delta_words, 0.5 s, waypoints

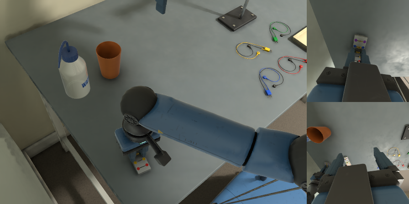R 93 483 681, 0 100 0, 73 0 69, 94. L 6 682 310, 0 100 0, 89 0 46, 20. Camera 707, 6 82 57, 100 -7 0

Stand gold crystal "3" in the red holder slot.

R right 0 L right 10 up 22 away 11 ccw 1
